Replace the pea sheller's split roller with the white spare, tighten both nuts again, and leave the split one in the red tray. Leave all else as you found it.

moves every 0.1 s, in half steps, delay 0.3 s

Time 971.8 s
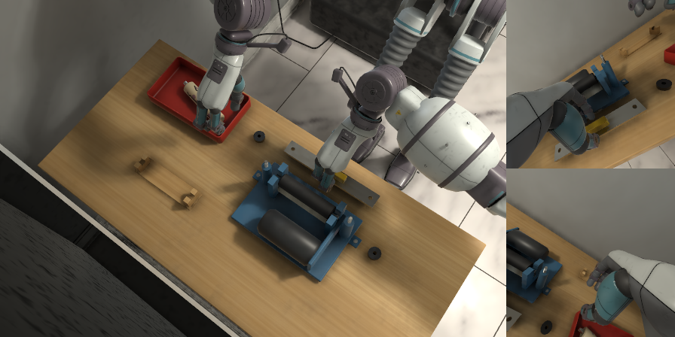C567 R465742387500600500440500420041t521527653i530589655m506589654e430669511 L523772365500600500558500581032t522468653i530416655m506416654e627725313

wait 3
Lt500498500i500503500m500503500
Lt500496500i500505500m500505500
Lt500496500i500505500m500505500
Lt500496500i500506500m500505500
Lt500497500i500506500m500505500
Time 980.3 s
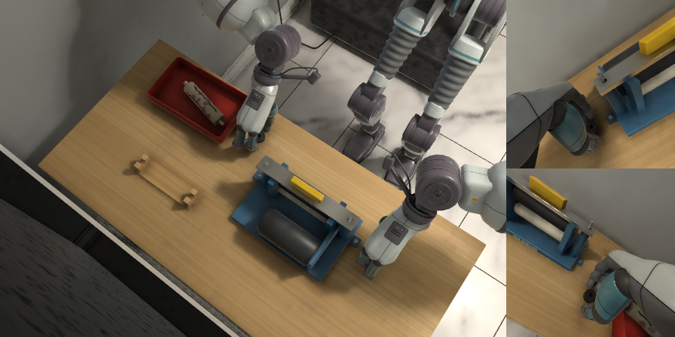C567 R481779393500600500440500420037t521529653i530587654m506587654e428684498 L546778317500600500560500580038t521471653i529413654m506413654e676710317

hold
hold
Rt500502500i500497500m500497500 Lt500496500i500502500m499503500
R500500500500502500500t500506500i500494500m500494500 Lt500493500i500506500m499506500
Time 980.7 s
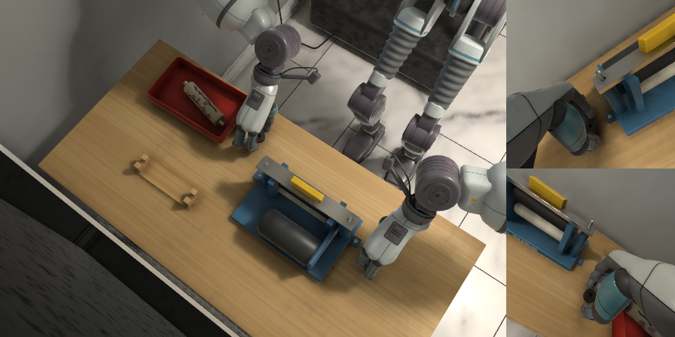C567 R481779393500600500440500420037t521529653i530587654m506587654e428684498 L546779317500600500560500580038t521471653i529413654m506413654e676711317

Rt500509500i500491500m500491500 Lt500490500i500509500m500509500
R499502498498500501500t500501500i500499500m500501500 Lt500496500i500509500m500504500
Rt500506499i500497499m500499500 Lt500502500i500499500m500504500
R500502500500500500500t501511497i500494498m500498499 Lt501497499i500501499m500500499
Rt501512497i500492498m500495499 Lt501490498i500503499m500501500
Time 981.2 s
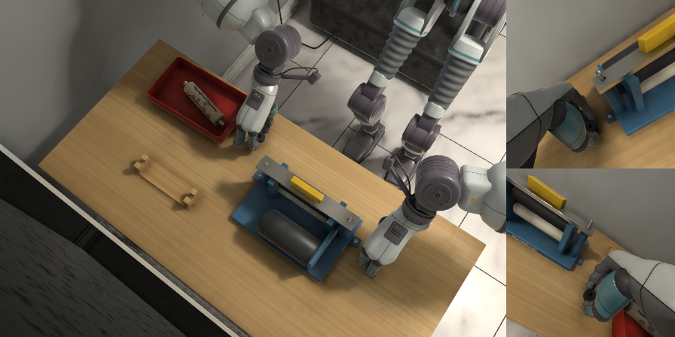C567 R481779393500600500440500420026t521534653i530580655m506580654e428684498 L546779317500600500560500580024t521464653i529419655m506421654e676711317

R500498500 L500498500t501489497i500506498m500501499
R500484500t501507499 L500484500t501493499i500505499
R500466500t501505499i499494499m501500500 L500464500t501493499i500507499m500503499e497478495
R499440498 L498438501
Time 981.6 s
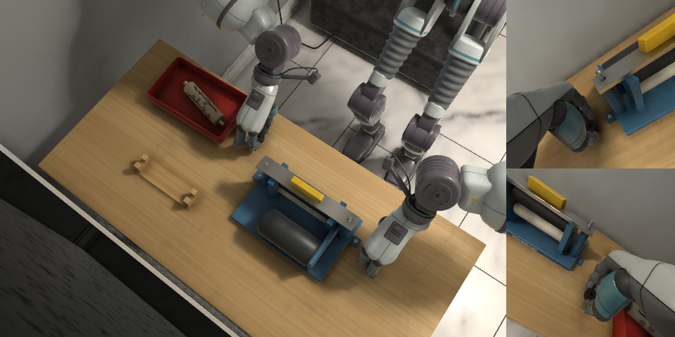C567 R481779393500600500440500420022t521537652i530580654m506579653e428685498 L546779317500600500560500580022t521463653i530419654m506421654e676711317

R501422498t502506499 L497416503t501492498
R502404491t502507499m500499500e503456510 L493400506t501490497i500507498m501503499
R504398484e501444498 L488394509i500508498m501504499
R506398469t502508498i500493498 L476396517t502489497
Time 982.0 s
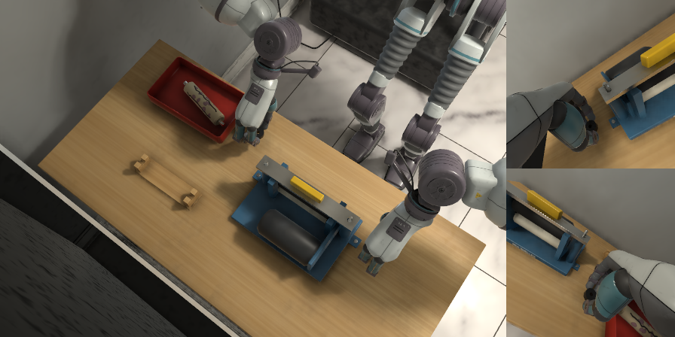C567 R481771393500600500440500420023t521536652i530580654m506579654e428682500 L546770317500600500560500580022t521463653i530420655m505422654e676707316

R509406456t502509498i500492498 L464406526t502488497i499509497e446470475
R511424435t502510498i500491498m500497500 L446432537m500504499e422482473
R515448415 L435464544e408496475
R517476402 L442498538e419508482
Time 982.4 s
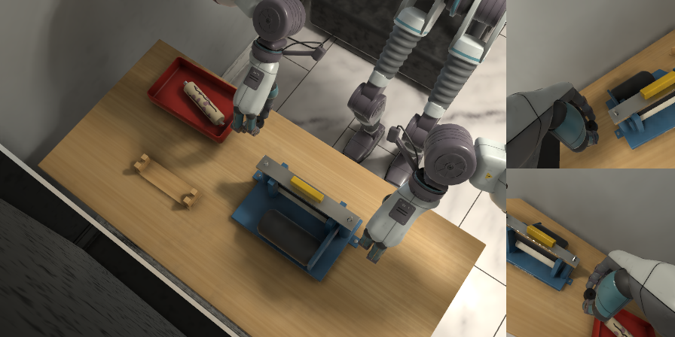C567 R482750389500600500440500420022t521537653i530580655m506578654e428672500 L542748320500600500559500580021t521463653i530420655m506422654e672700313

R517496402 L461518525
R515514426t502511497i499491497 L483518513
R512520453t502512497m500498498
R505516480
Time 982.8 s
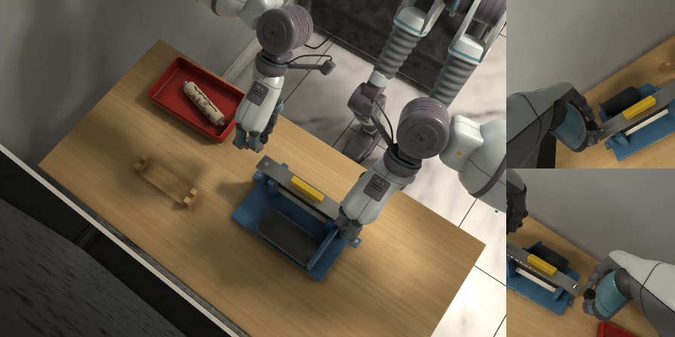C567 R485741371500600501440501420022t521537653i530580655m506577654e428664483 L530742328500600500559500580021t521463653i529421654m506423654e656699308

Rm500498499
hold
R501500502
hold
